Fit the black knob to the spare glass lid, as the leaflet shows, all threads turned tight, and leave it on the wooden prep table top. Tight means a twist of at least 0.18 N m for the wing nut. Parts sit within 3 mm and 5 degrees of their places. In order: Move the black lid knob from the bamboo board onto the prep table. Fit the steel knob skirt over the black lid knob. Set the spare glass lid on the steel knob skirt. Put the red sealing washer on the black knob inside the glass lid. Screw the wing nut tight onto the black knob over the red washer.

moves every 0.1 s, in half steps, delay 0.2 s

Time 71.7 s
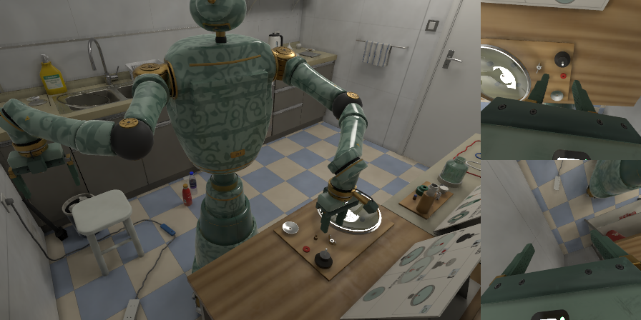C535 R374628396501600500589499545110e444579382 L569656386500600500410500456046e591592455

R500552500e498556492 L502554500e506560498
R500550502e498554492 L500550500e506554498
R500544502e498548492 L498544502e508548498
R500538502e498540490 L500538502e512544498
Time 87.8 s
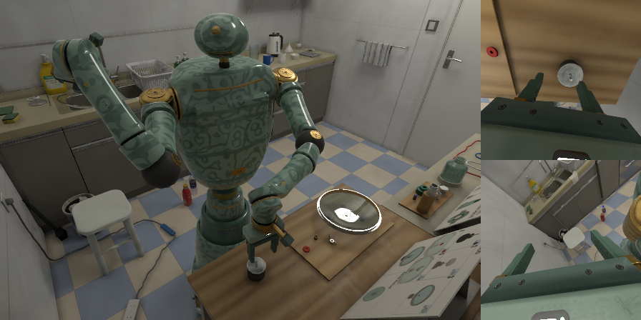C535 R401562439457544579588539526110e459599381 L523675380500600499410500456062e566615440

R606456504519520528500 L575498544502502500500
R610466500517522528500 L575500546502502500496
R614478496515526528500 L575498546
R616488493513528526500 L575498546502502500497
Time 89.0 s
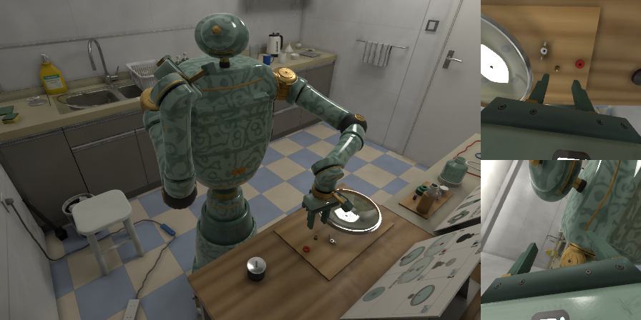C535 R471559434496506600561579498088e461626391 L571674408500600499409500460041e608615471

R596564484498534520500 L573498544
R594568482498534522493 L575498544500502500496
R592574482496534522500 L573496544
R590578482496536520492 L573498544500500500497
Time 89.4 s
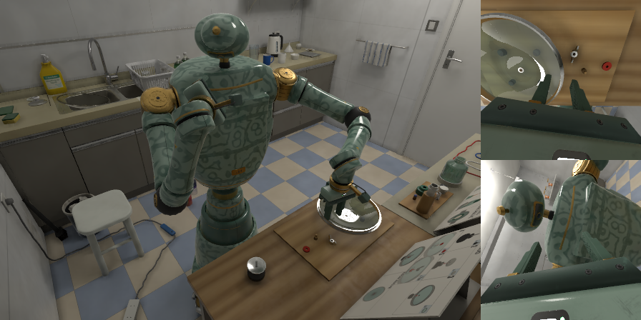C535 R491573431517508598546587485074e454633393 L586673417500600499408500461034e616613484

R586580482496536520500e474528517 L573498544502502500500
R584582482496534520493e480528518 L575498544502502500496
R582586482496534520500e482526518 L575498544
R580590482496534520492e484526520 L573498544
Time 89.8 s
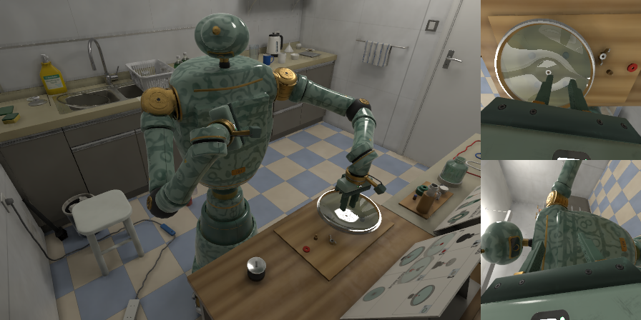C535 R510589428539514591528593475059e448639396 L602673427500600500408500462027e620610497

R576590482496534520500e487528524 L571498544500502500500
R572590484496534520493e491528526 L571496542500502498493
R570592484496534520500e493528528 L563498539
R570596484496534520493e497528530 L553498533500502500500
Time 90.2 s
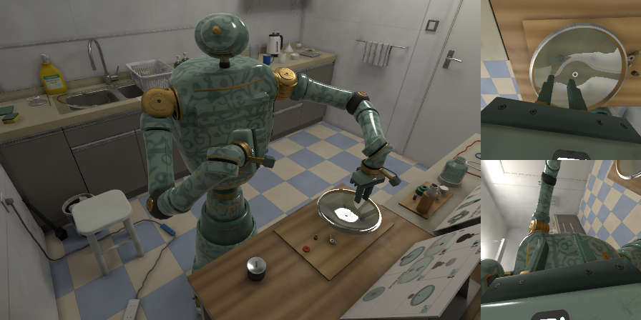C535 R526608424556522580507595469044e446644401 L618673436500600499407500463020e622607508

R568596485496534518500e501530532 L539498523
R564596485498532518500 L528498515
R564598485498532518500 L514500508
R562598487498532516500 L504498504
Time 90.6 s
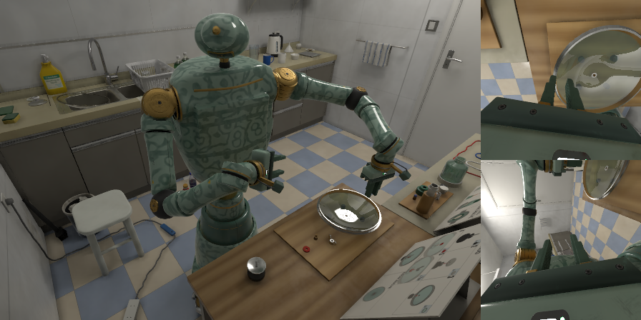C535 R540628421569532565487594468037e446650408 L627673441500600499407499464020e622606513

R560598489498532516500
R558598491500532516500e519526548
R558600491500530516500e525526551 L500500500
R556598493500528514500
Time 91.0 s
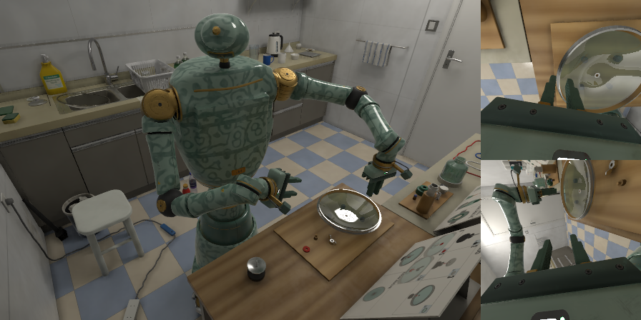C535 R553649419577541549469591473037e449656416 L627672441500600499407500464020e622605513

R552592497498524512500
R548582499498520510500
R542568501500516508500
R534556503500512506500
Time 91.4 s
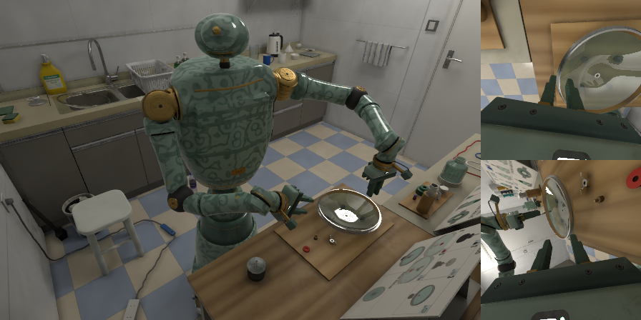C535 R565668418580548536457588479037e455659425 L627673441500600499407500464020e622606513

R526540503
R518526506500504502500
R510514502
R502504502500502500500
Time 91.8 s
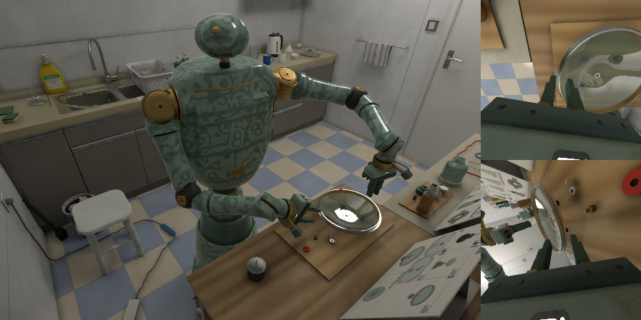C535 R571678419581550532454587482037e460659429 L627673441500600499407500464020e622606513

hold
hold
R500500500
hold
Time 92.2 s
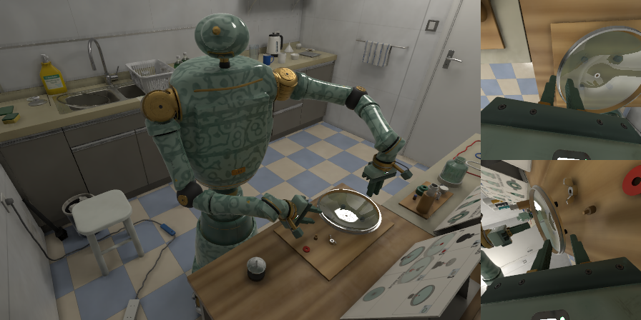C535 R571678420581550532454587482037e460660429 L627673441500600499407500464020e622606513

R508504502 L500506500502500500500
R520514504502500498500 L502518498502500498500
R532522507504500498500 L502528498502500498500
R538524511 L502530498
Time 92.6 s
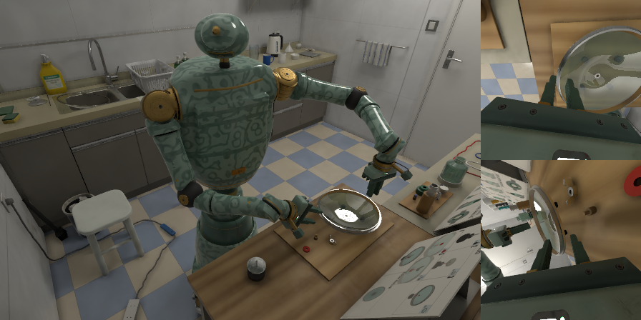C535 R573680420581549532454587483037e462659430 L628674441501600500407501464020e622606512

R534520511 L502528500
R526514511 L500522500
R514508508 L498514500
R506504502
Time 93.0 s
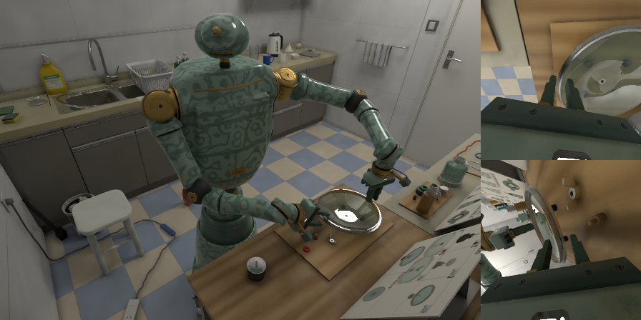C535 R580684422581548533454588484037e469657432 L628681441501600501407501464020e622609511

hold
hold
R498498502500500500464 L500498500500500498480
hold
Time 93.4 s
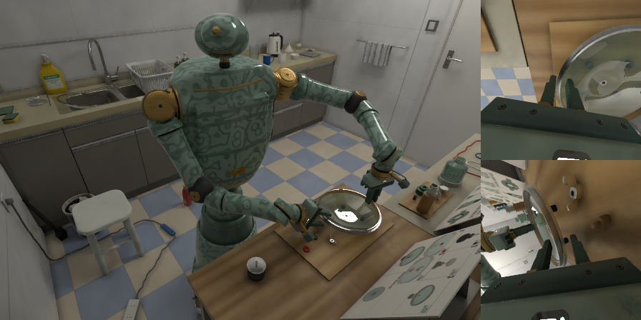C535 R581685423581548533454588484037e469657432 L628681441501600501407501464020e621609511

L498500500500500500500
L496500500
hold
hold
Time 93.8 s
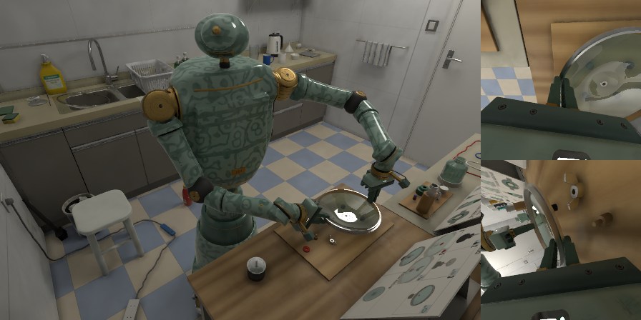C535 R581684423581548533455588483015e469657432 L628681441502600501407502462005e622609511

R498482498 L494480500
R494462496 L492460498
R492434492 L488434494
R486422490 L482424492
R470426481502500498500 L468428483
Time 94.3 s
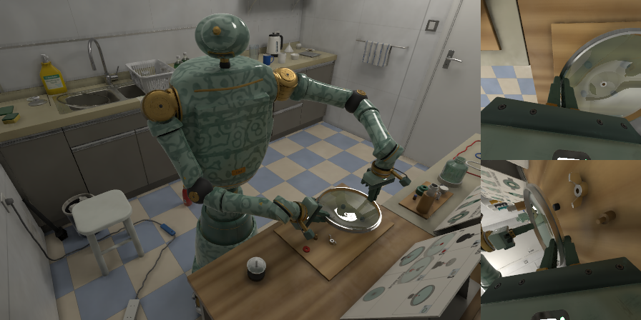C535 R580680422581549533454587484015e468657430 L627676440502600501408502462005e622607511

R453440469 L449442471
R437460457 L435464459
R429478454 L427482454
R427492454 L423494454
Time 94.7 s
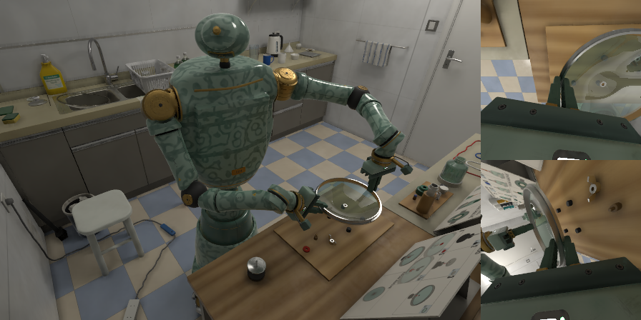C535 R573666418581549533454587484015e461657423 L620662436502600501408502462005e623604506

R425496452 L423498454
R425498452 L421500454
R425498452e444498485 L423498452
R425498452e444496487 L423498452
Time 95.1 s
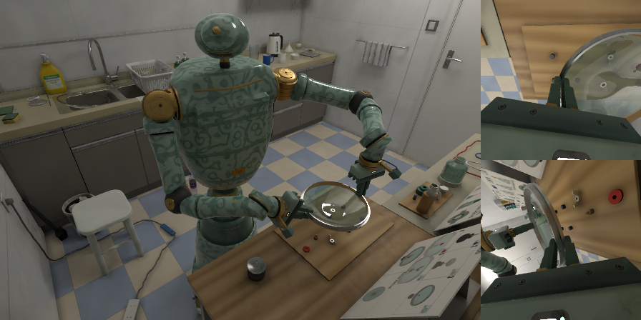C535 R557665408581548533455588484015e447657418 L604661426502600501408502462005e621605494

R425498452e444494485 L423498454
R425498452e444492485 L421498454
R425498452e446488485 L421498454
R425498452e446486487 L423498454
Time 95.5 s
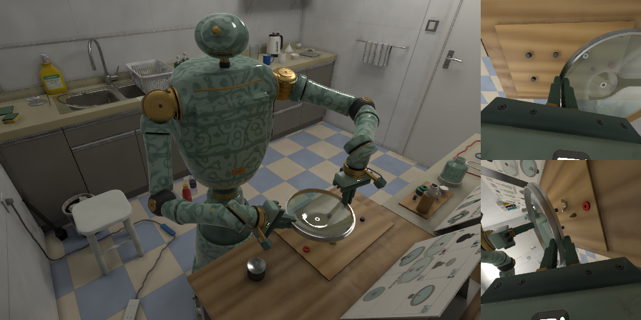C535 R541665398581548533455588484015e435656416 L589661416502600501407503462005e616606480

R425496452e448484487 L423498454
R425498452e450484487 L423498452
R425498452e452482489 L423498452
R425498452e454480489 L423498454
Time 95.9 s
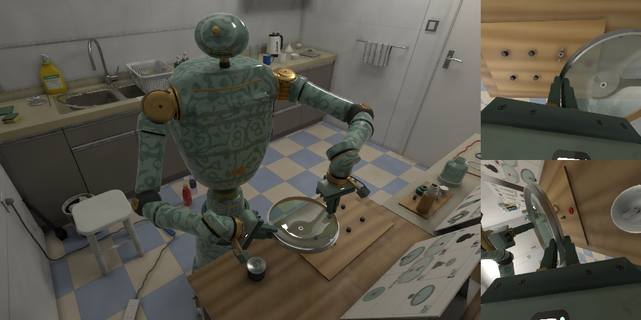C535 R525665388581548533455588484015e424653413 L573661406502600502407502462005e607607466

R427498454e458478489 L423498454
R429502454e462478491 L427502456
R431504455e466478491 L429504458
R433506457e468480491 L431508459
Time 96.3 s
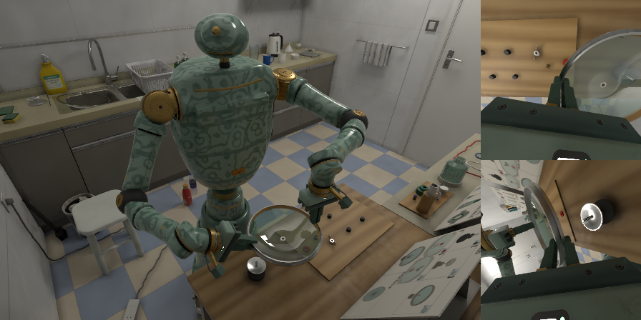C535 R510665378581548533455588484015e414649411 L557661396502600502407503462005e596607453

R437510459500502502500 L435510461
R449508467 L447510469
R463506475 L462508479
R482502486 L478504488
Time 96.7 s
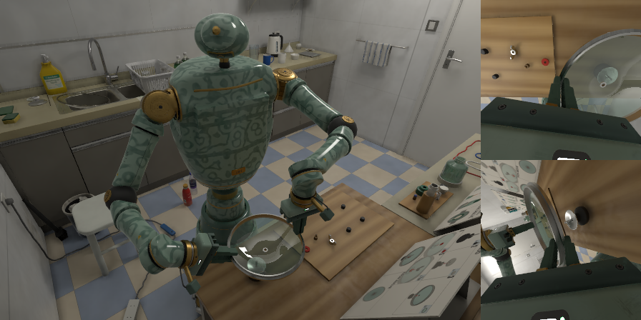C535 R496667369581548533455588484015e408645409 L544663387502600502407503462005e584608445

hold
hold
hold
R500504500494500500500 L498510502494502502500
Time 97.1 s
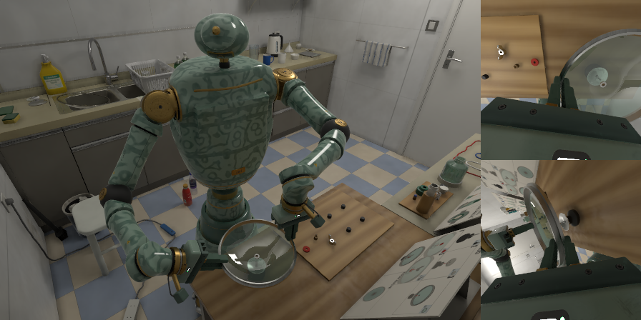C535 R493668367581548533454588484015e408644409 L540664385502600502407502462005e581608443

R500510500490500500500 L498520502490502502500
R500510500492500500500 L498520502490504502500
R500508500496500500500 L498514502494504502500
R500508500 L498510502
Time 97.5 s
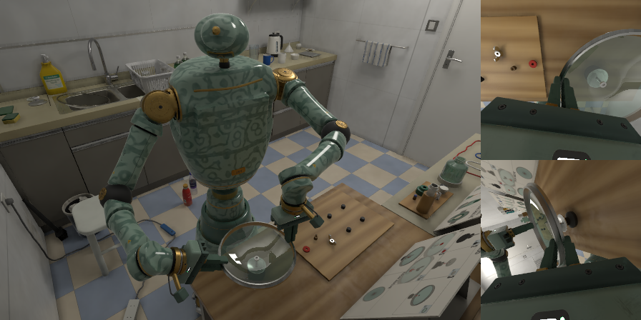C535 R493670367581551531454586480015e407644409 L540667385502600496407500462005e583611445

R500508500 L498510502
R500508500 L498510502
R502510500 L498512502
R502516500 L500516502
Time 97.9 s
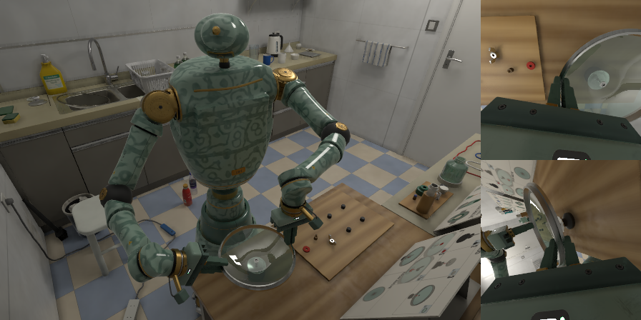C535 R492672367580551531454586479015e407644410 L540670385501600495407499462005e583612446

R500520502 L498522502
R500518502 L498520502
R500512500 L498514502
hold
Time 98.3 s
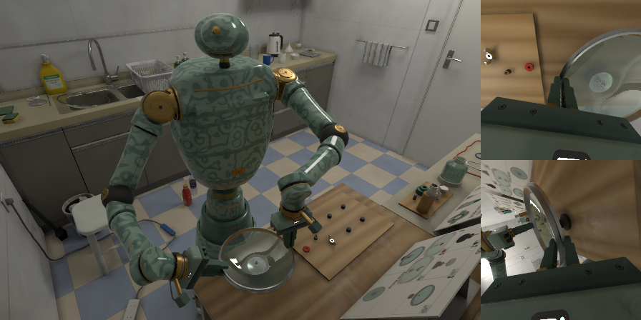C535 R493676367581551530454586479015e408645410 L540674385501600495407499462005e582615446

hold
L500502502500504502516
hold
hold
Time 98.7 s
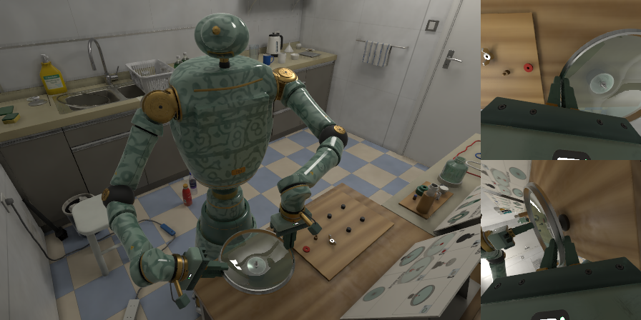C535 R493677367581551531454586479015e408645410 L540674385501600495407499463006e582615446

hold
L500500500500500500500
hold
hold
hold
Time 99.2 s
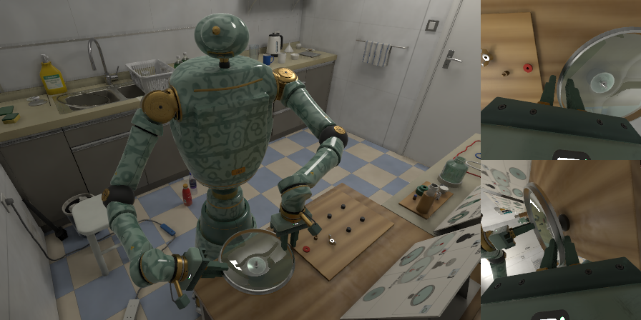C535 R493677367581550531454586480015e408645410 L540675385501600495407499464021e582615446

L502482502
L508464506500500500506
L532462521502502500500
L559476537504502500514
L577496546506504502500
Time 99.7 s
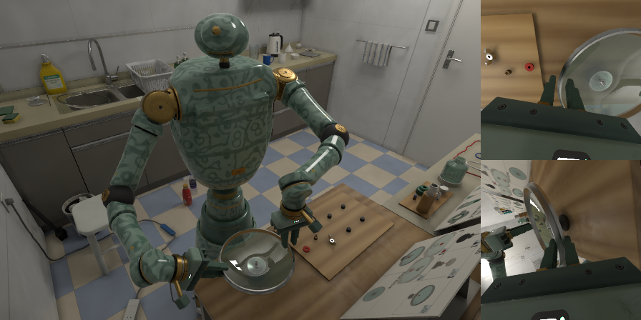C535 R493677367581550531454586480015e409646410 L541670386500600495407499464027e586612447

L577516548508504502500
L555542535506504500500
L528560519
L510558508
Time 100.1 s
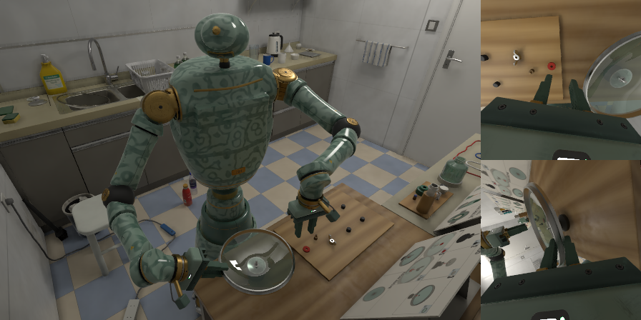C535 R493677367581551531454586480015e408645410 L556671395500600499406499466035e597614456

L502542502
L500522500
hold
hold
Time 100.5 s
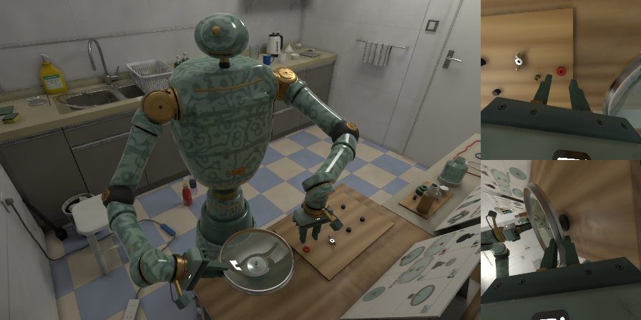C535 R493677367581550531454586480015e408646410 L558682396500600500406500467035e595619458

hold
L500510500500494500500
L500524500500486500500
L498536500500486500500
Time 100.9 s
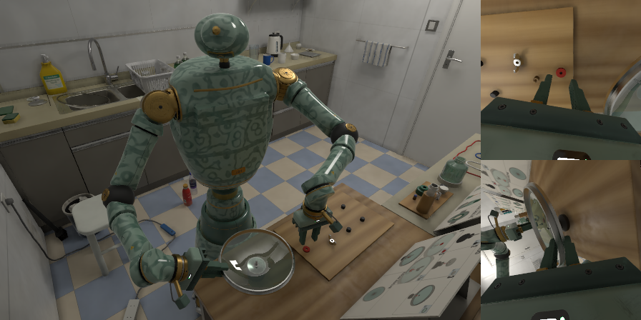C535 R493677367581550531454586479015e408645410 L558683396500600500406500465035e595619458

L498540500500488500500
L498538502
L500528502
L500516502
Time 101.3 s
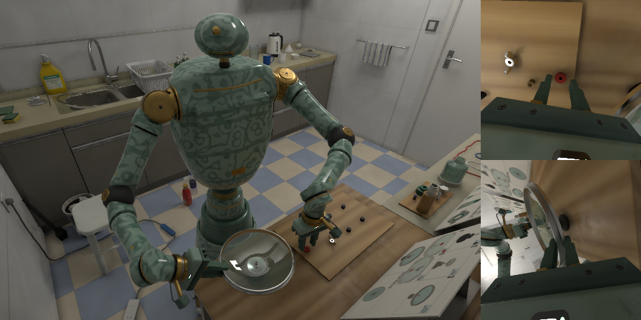C535 R493677367581550531454586480015e408646410 L558691396500600500409500458035e593623458

hold
hold
L500498500498500500485
hold
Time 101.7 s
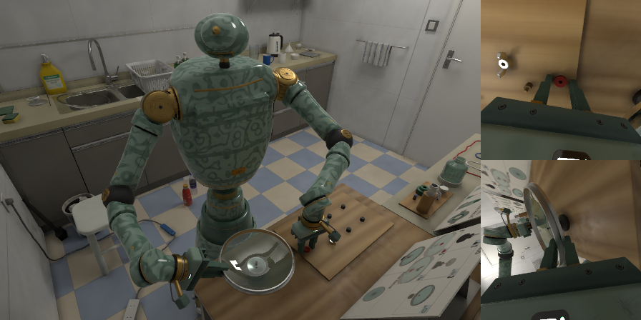C535 R493677367581550531454586479015e408645410 L558693396500600500409500458035e592625459

hold
hold
hold
hold
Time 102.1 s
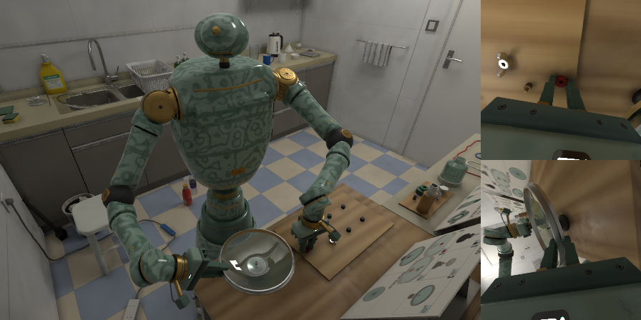C535 R493677367581550531454586480015e408645410 L558693396500600499409500458022e593625459

L500478500
L500454500
L500428500
L494412498
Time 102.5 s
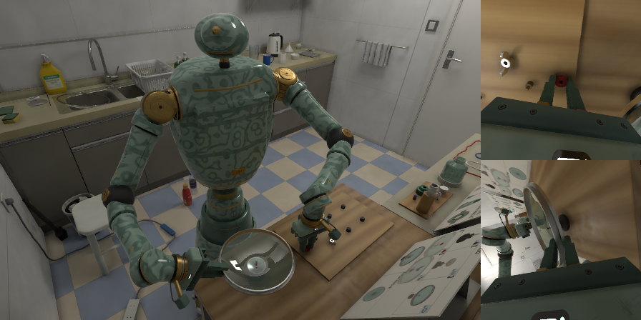C535 R493677367581550531454586480015e408645410 L558688396500600499409500458022e594622459

L474408485
L449420471
L425450456
L411478448
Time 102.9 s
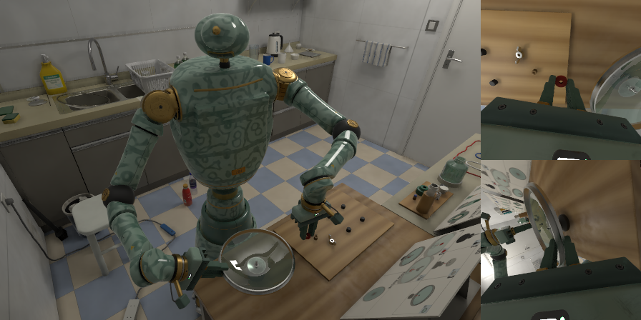C535 R493677367581551531454586480015e408645410 L553671393500600499409500458022e594612453

L405494444e405500444
L405498444
L407502448
L413504450
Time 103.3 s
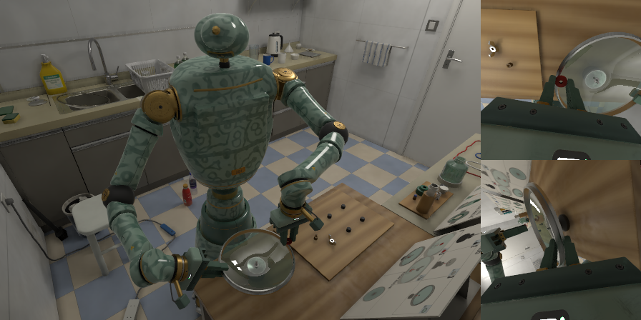C535 R493677367581551531454586480015e409645410 L534668381500600500409500458022e575611441

L427514458
L443524467
L470534483
L490536494
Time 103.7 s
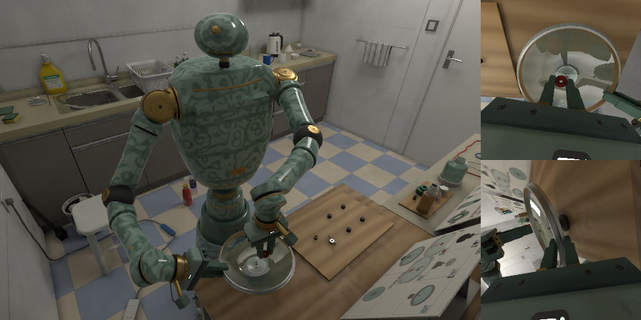C535 R493677367581550531454586480015e409645410 L518670373500600501409500458022e553610436

L500526500
L502510500
hold
hold
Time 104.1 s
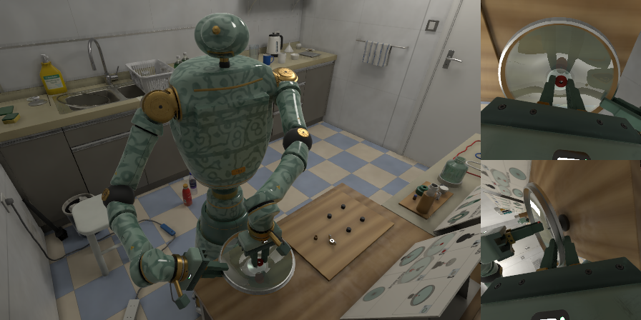C535 R493677367581551531454586479015e409645410 L516676372500600500409500458022e550612436

L494502514
L491504524
L492508522
L494510512
L498510504
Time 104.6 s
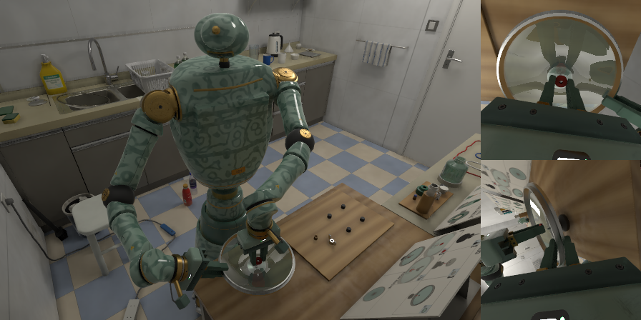C535 R493677367581551531454586480015e409645410 L515676375500600499409500458022e553614437

L500512502
L500516502
L498518502
L500516500
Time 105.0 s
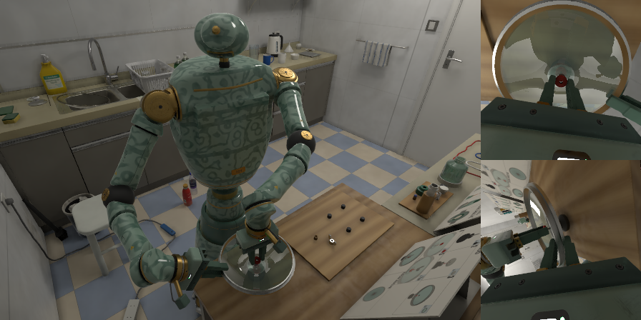C535 R493677367581551531454586480015e409645410 L515679376500600500409500458022e553615437

L500514500
hold
hold
hold
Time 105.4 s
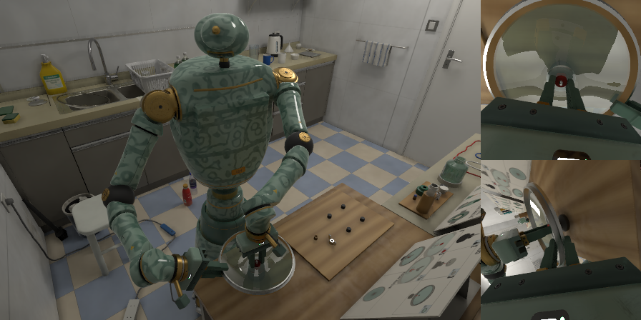C535 R493677367581551531454586480015e409645410 L515682376500600500409500458022e551616438

L502500500500500500512
hold
hold
L498498502
